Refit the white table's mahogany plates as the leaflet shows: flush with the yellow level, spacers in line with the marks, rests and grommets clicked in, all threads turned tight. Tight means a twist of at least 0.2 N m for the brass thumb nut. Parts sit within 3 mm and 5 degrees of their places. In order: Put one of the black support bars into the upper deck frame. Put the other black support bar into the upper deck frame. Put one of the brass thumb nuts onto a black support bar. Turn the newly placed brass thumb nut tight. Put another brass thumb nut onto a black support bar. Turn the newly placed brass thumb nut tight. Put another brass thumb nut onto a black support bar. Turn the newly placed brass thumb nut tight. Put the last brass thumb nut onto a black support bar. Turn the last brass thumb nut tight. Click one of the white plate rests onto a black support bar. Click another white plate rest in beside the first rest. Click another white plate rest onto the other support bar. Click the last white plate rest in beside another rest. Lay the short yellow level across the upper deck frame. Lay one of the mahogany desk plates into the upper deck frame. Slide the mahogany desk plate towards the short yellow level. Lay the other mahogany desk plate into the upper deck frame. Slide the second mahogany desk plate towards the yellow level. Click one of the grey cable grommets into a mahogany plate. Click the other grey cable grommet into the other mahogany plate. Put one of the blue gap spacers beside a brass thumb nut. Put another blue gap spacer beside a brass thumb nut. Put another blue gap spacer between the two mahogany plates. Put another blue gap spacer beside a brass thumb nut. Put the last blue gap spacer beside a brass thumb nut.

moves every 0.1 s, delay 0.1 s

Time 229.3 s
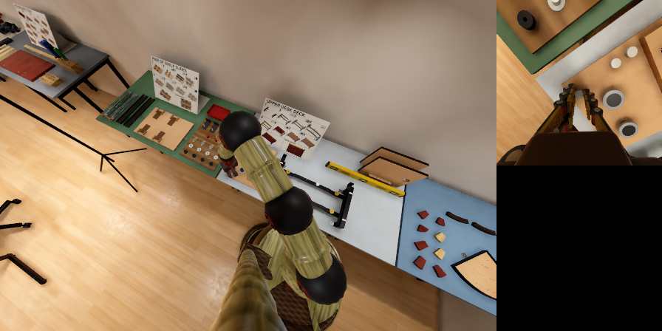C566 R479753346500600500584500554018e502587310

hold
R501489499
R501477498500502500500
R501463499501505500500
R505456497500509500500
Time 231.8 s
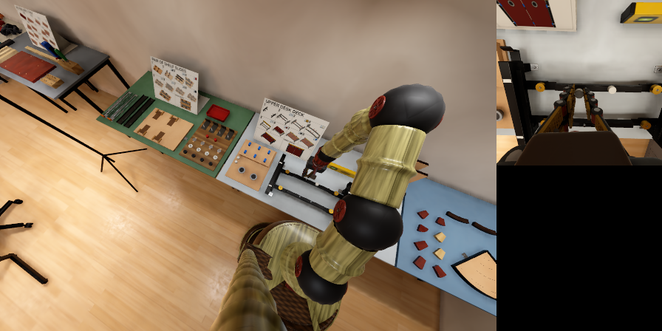C566 R595733336499600500592501460018e584564305

R501511499500501499500
hold
hold
hold
hold
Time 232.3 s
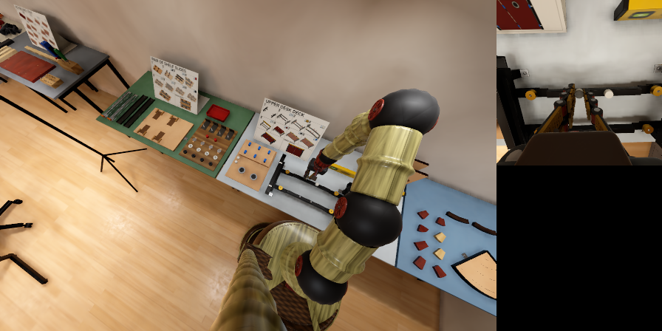C566 R598738336500600500590500456018e587568307

hold
hold
hold
hold
R498501494
R497504490
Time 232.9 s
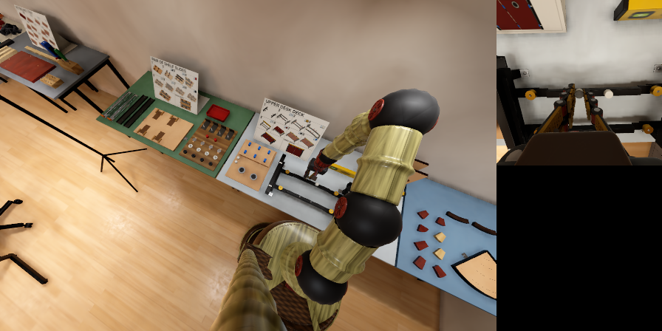C566 R598738336500600500590500456018e587568307

R497507491
R499507495
R500504498
R501501499
hold
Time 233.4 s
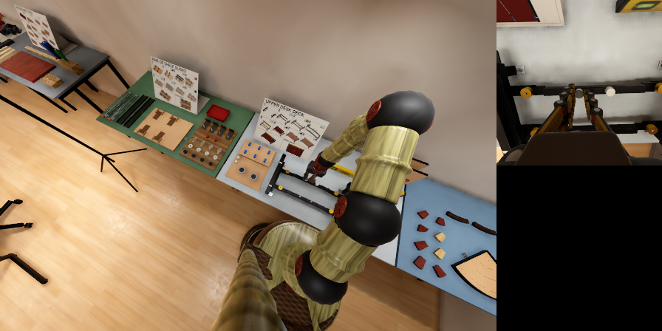C566 R597741333500600500590500457018e587570308

hold
R500503498
R500508499
R500507499
R500506499
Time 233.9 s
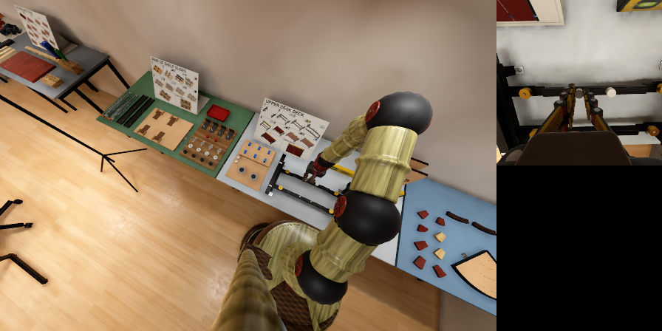C566 R597742334500600500590500456018e587571309

hold
hold
R500501499
R500496499
R500495499
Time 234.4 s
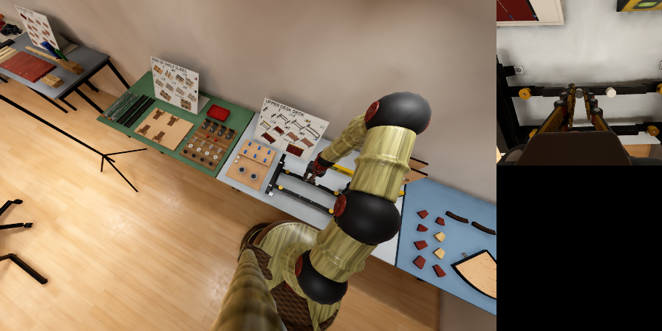C566 R597742334500600500590500457018e588571310

hold
hold
R500495499501500500514
hold
hold
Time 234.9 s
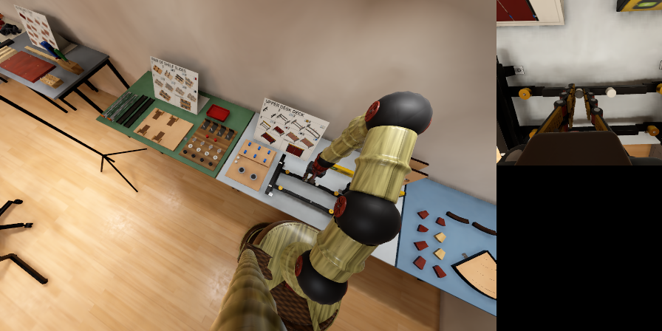C566 R597742333500600500590500456018e587571308

hold
hold
hold
hold
hold
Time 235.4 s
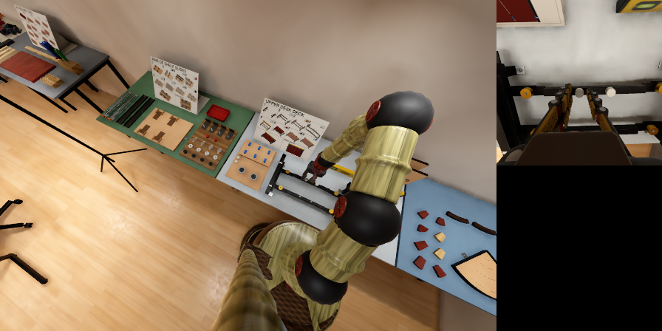C566 R597741334500600500590500456032e587570308

hold
R500489498
R499481499
R489476503500497500500
R474479506500494500500
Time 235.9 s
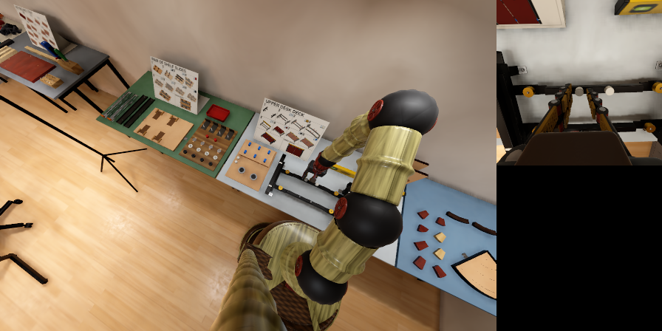C566 R597738334500600500590500456032e586567306

R457484513500491500500
R445492517500490500500
R438497519500490500500
R436498520500490501500
R436498520500490501500
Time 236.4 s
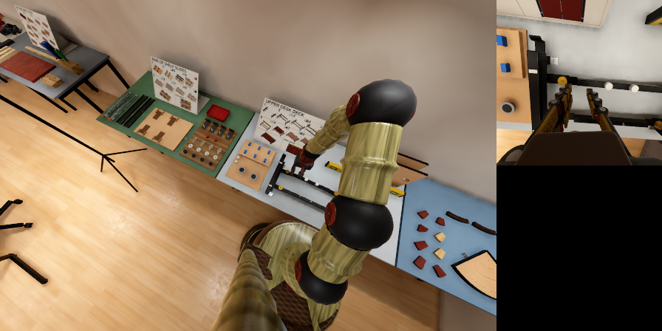C566 R575732341501600500595499470032e569563308

R437498519500490501500
R436499519500490501500
R436499519500490501500
R435499520501490501500
R436498520501490502500
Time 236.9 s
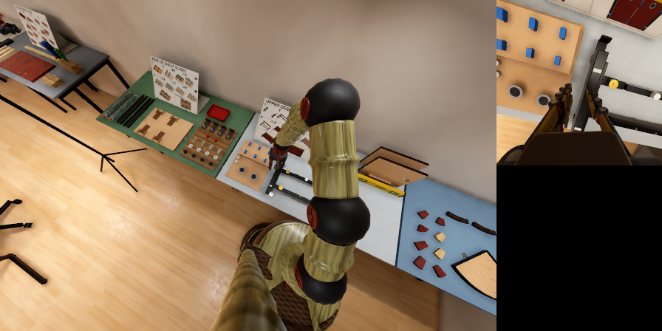C566 R543731351501600500599499487032e546565311

R436498520500490502500
R436498520500491501500
R436499520500490501500
R436500520501490501500
R439503519501490502500
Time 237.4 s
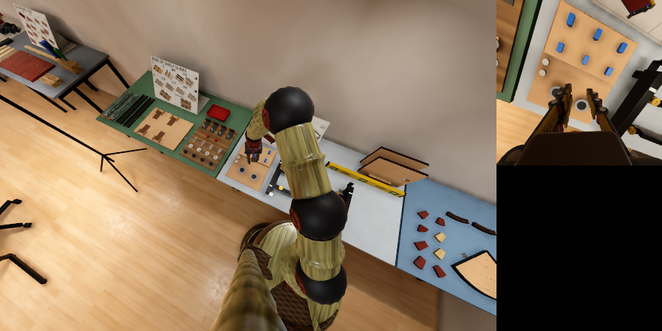C566 R510731362501600500600499505032e527571311

R444507516500490501500
R458515512500491501500
R474523508501492501500
R490524503501495501500
R498518500501497501500
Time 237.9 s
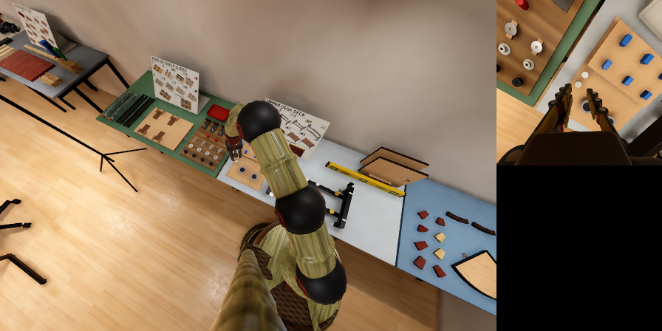C566 R486738369501600500598499521032e513583313

R502509499501498501500
R502502498
R501498498500500501500
hold
hold
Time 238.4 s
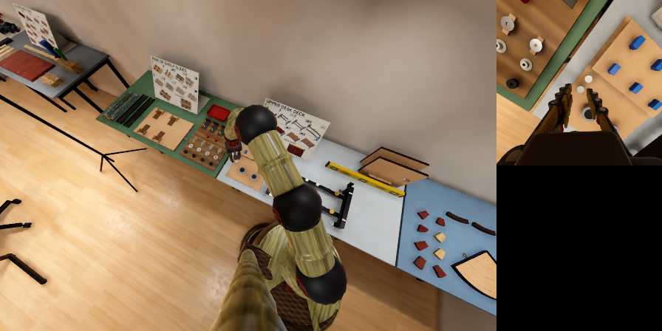C566 R485743370500600500597500524032e512587315

hold
hold
hold
R502505498
R503511497
R503517496
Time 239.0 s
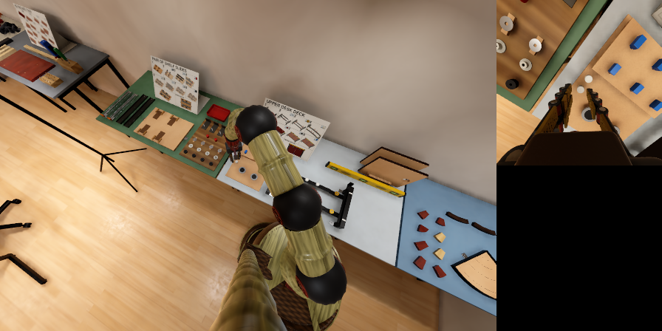C566 R486745370500600500597500524032e512588315

R502517498
R501515498
R501511499
R501505498
hold
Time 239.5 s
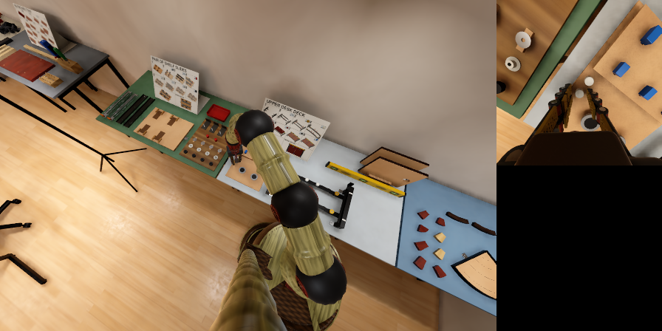C566 R486753369500600500597500524032e511594317

R500498498
R500498499500500500468
hold
hold
hold
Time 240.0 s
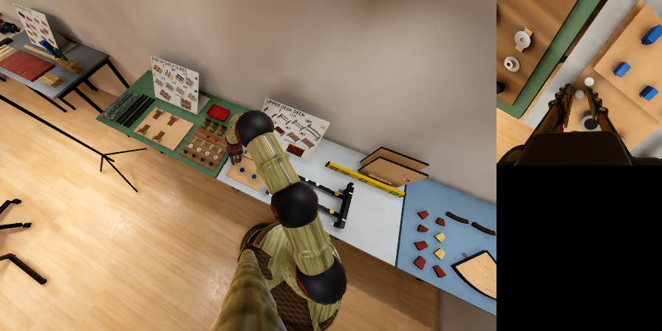C566 R486753369500600500597500524032e511595317

hold
hold
hold
hold
hold
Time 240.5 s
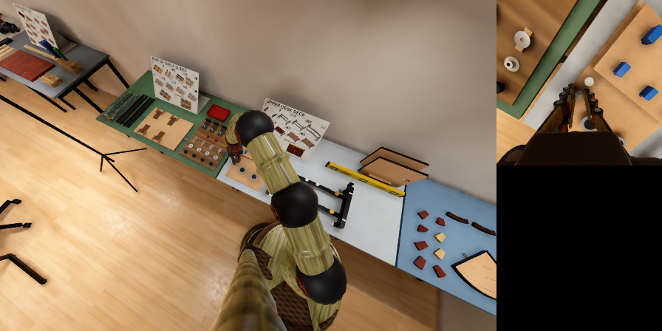C566 R486753369500600500597500524018e511595317

hold
hold
hold
R501489498
R501477498501501500500
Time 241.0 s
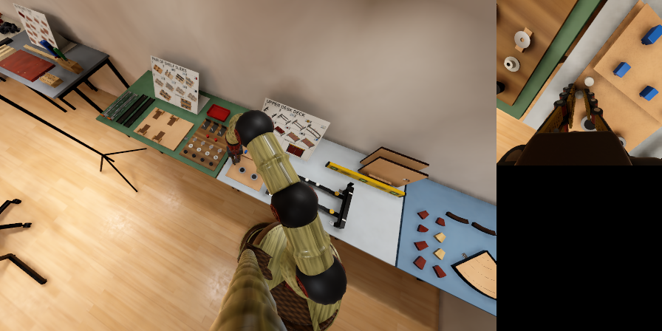C566 R486753369500600500597500524018e511595317

R501463499501503500500
R504456496500505500500
R520456487499508500500
R539463476499510500500
R554477468499511500500
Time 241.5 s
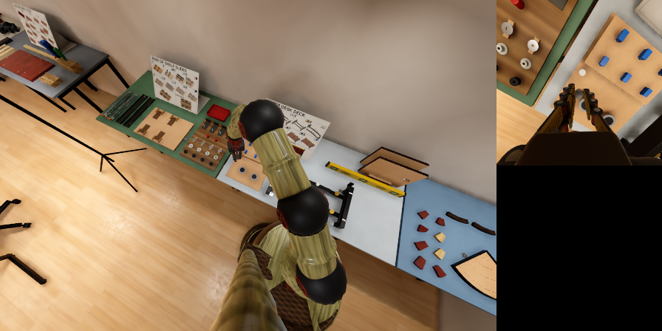C566 R492735366500600501599500516018e516580312

R560488464499510500500
R562497463499509499500
R561499464500509499500
R560499463500509499500
R561498463499509499500
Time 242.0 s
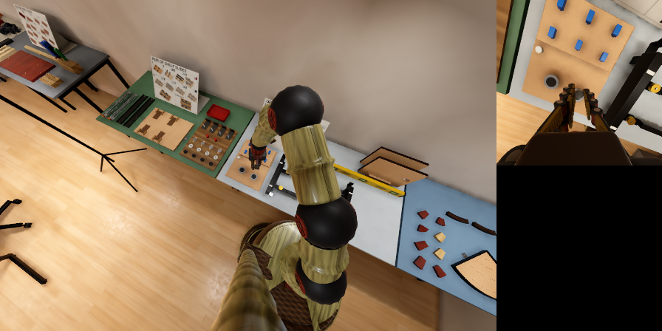C566 R521731349499600501600501498018e531566307

R562499462499509499500
R562499463500509499500
R561499462500509499500
R561499463499509499500
R561499463499509499500
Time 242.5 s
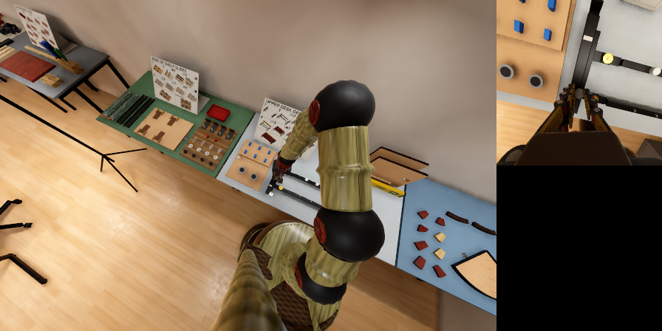C566 R551731331499600501598501482018e551560304

R562499463499509499500
R562499463500509499500
R562499463500509499500
R560500464500508499500
R557501466500508500500
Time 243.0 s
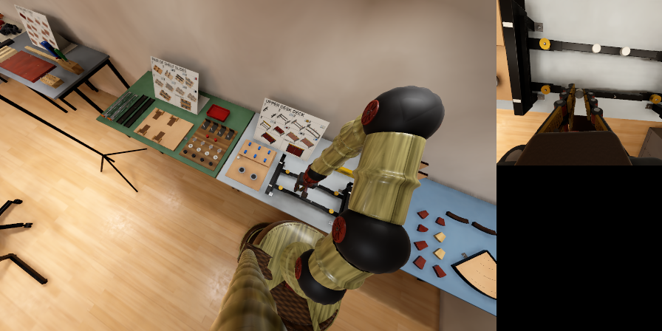C566 R582731313500600501594500467018e575558298

R549505471500508500500
R539508478500507500500
R523512488500504500500
R510514496500502500500
R502510500
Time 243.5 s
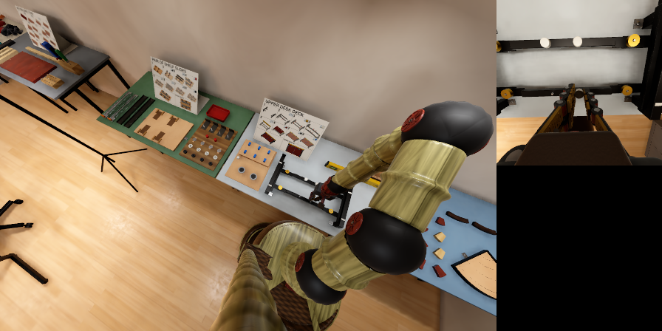C566 R600736302500600500590500457018e594562293

hold
hold
hold
R500499499
hold
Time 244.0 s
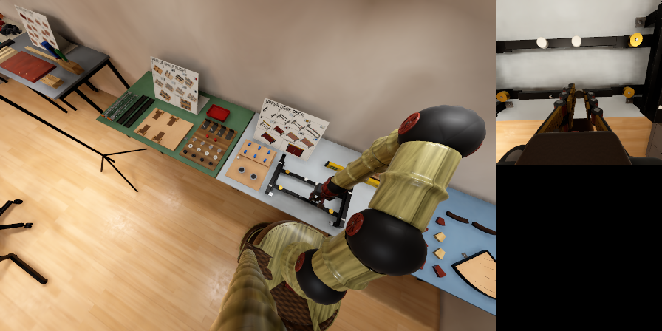C566 R601738302500600501590500456018e596564294

hold
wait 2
R497501494
R495503489
R495506490
R498507495
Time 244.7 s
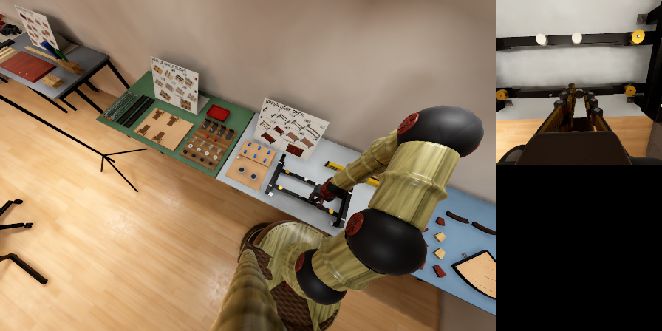C566 R599739300500600500590500456018e596565294

hold
hold
hold
hold
R500504499
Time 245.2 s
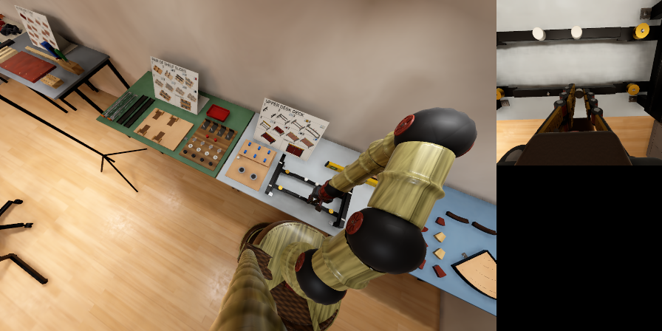C566 R599741299500600500590500456018e596567295

R500509499
R500508499
hold
hold
R500501499
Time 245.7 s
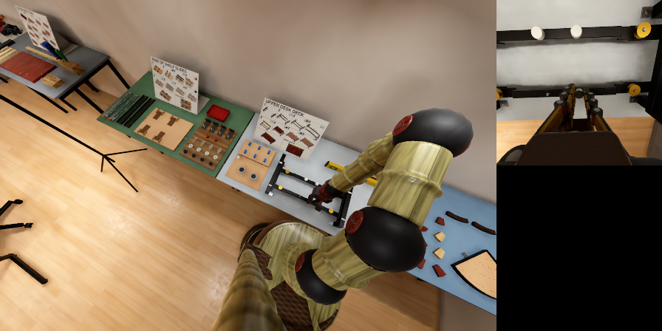C566 R599742300500600500590500456018e597569296

R500496499
R500495499
hold
hold
R500495499500500500514
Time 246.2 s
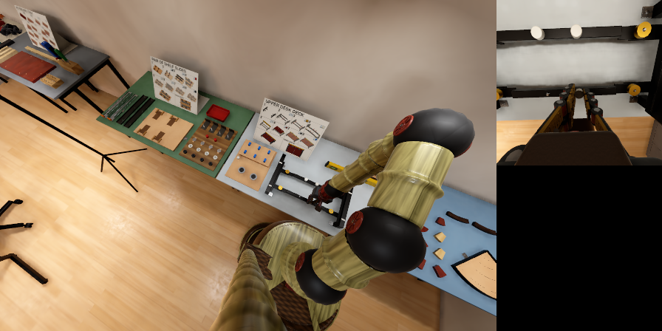C566 R599742299500600500590500456018e597568295

hold
hold
hold
hold
hold
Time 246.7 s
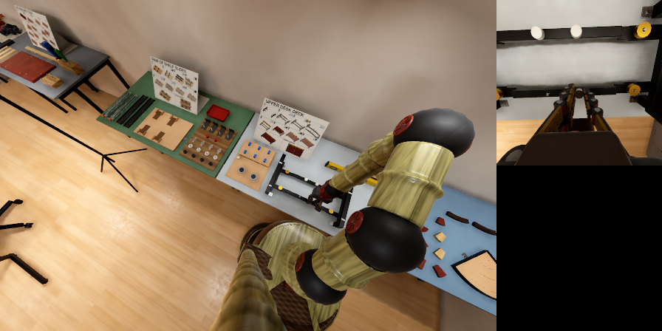C566 R599742299500600500590500456021e597568295

hold
hold
hold
hold
hold
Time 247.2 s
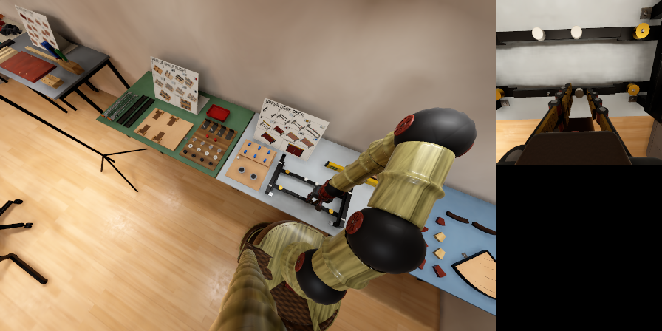C566 R599741299500600500590500456032e597568295

R500489499
R498480500
R489476507
R476479515500498500500
R462486527500497500500
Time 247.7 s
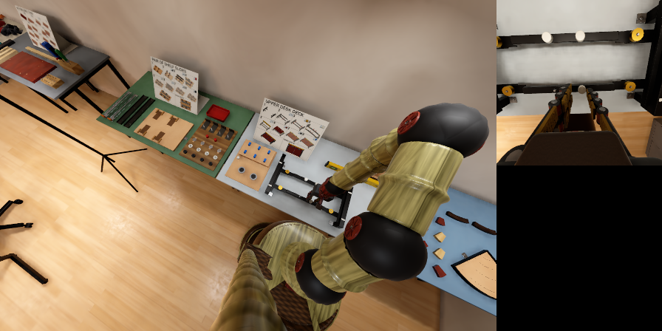C566 R596734301500600500590500456032e592562293

R451492535500497500500
R444497538
R443498540500498500500
R444498540500497500500
R444498539501497500500
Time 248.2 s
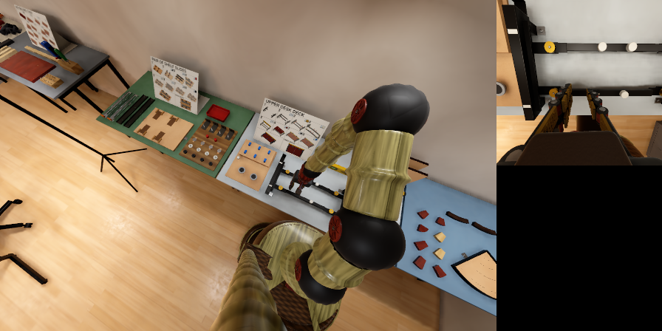C566 R571732319501600500592499461032e570559300

R443498539501497501500
R443499539501497502500
R443499540500497502500
R443499540500498501500
R443498540501498501500
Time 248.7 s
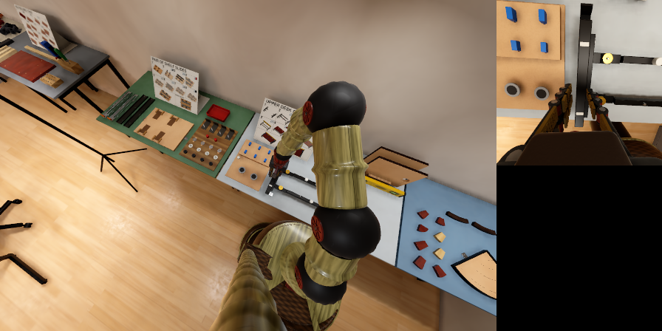C566 R543731339501600499594499465032e548562305

R443498539501497501500
R444498539501497502500
R444499539501497502500
R444499539501497501500
R444499539
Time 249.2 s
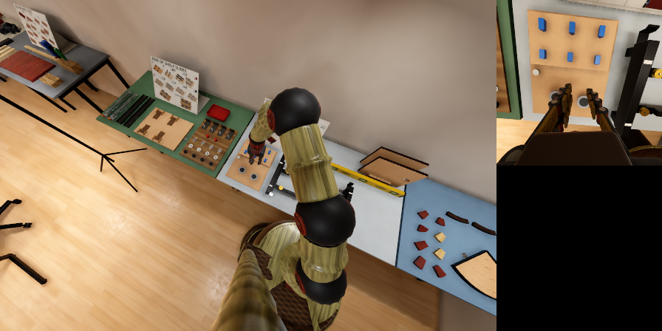C566 R515731360501600500595499470032e531569309

R446502538501498501500
R451507534500497501500
R463516526501497501500
R476523517501498501500
R491524506
